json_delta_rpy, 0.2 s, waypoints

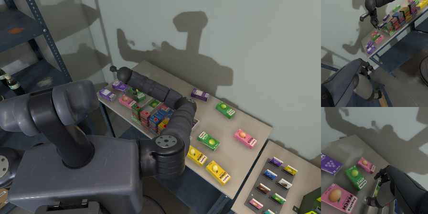R 586 -133 100, 0 1 -100, 76 -65 -1, 37, tips 15 11 124, 15 83 126, 6 43 74, -10 40 66, -21 39 60. L 380 338 180, 0 0 -100, -67 74 0, 37, tips 15 -11 124, 15 -83 125, 6 -43 74, -10 -40 66, -22 -39 59. Camera -191 -190 877, 64 -4 -77, -8 -100 -1

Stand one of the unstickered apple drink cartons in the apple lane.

{"right": {"position": {"x": 26.4, "y": 3.4, "z": -59.6}, "rotation": {"roll": -0.6, "pitch": 0.2, "yaw": -19.0}, "thumb": {"thumb_x": -0.1, "thumb_y": -0.1, "thumb_z": 0.0}, "index": {"index_x": 0.0, "index_y": 0.2, "index_z": 0.0}, "middle": {"middle_x": 0.0, "middle_y": 0.0, "middle_z": 0.1}, "ring": {"ring_x": 0.0, "ring_y": 0.3, "ring_z": -0.6}, "little": {"little_x": 0.3, "little_y": 0.2, "little_z": -0.4}}, "left": {"position": {"x": 0.1, "y": -0.1, "z": 0.3}, "thumb": {"thumb_x": -0.8, "thumb_y": 0.1, "thumb_z": 0.0}, "index": {"index_x": 0.0, "index_y": -0.2, "index_z": 0.0}, "middle": {"middle_x": 0.0, "middle_y": -0.6, "middle_z": -0.5}, "ring": {"ring_x": -0.1, "ring_y": -0.6, "ring_z": -0.5}, "little": {"little_x": 0.3, "little_y": -0.1, "little_z": -0.6}}}
